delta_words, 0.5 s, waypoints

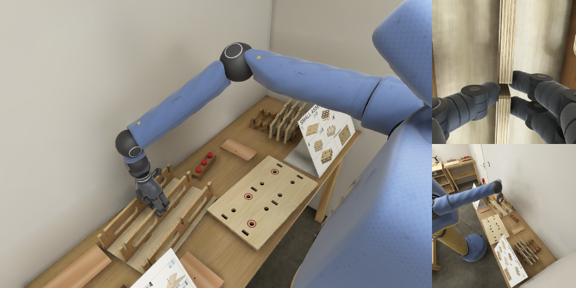R -284 980 719, 9 100 -3, 84 -9 -54, 6, tips 0 -15 176, 15 13 178, -15 14 177. Base. Camera 1083, -3 67 74, 100 5 0

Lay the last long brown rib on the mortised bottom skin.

R down 14 tipaway 0 close 6t500525487i500479490m500481492 B500501500
